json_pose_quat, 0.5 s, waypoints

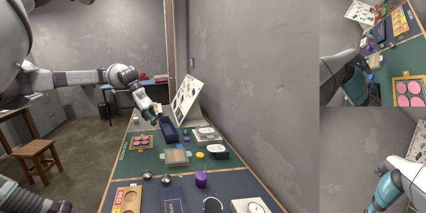R 712 -262 558, 85 52 -5, 50 -84 -21, 119, tips 21 -14 152, 30 130 154, 6 130 155. L 667 63 126, 24 11 -96, -35 94 2, 26, tips 24 -26 133, 25 -90 135, 9 -54 93. Camera 609 -574 438, 16 93 -34, 98 -20 -8
{"right": {"position": [0.712, -0.262, 0.558], "rotation": [0.256, -0.714, -0.119, -0.640], "gripper": 0.119, "thumb": [0.021, -0.014, 0.152], "index": [0.030, 0.130, 0.154], "middle": [0.006, 0.130, 0.155]}, "left": {"position": [0.667, 0.063, 0.126], "rotation": [0.131, -0.174, 0.975, 0.032], "gripper": 0.026, "thumb": [0.024, -0.026, 0.133], "index": [0.025, -0.090, 0.135], "middle": [0.009, -0.054, 0.093]}}

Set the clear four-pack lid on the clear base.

{"right": {"rotation": [0.257, -0.714, -0.120, -0.640]}, "left": {"position": [0.725, -0.056, 0.116], "rotation": [0.024, 0.039, 0.999, 0.005], "middle": [0.009, -0.055, 0.092]}}
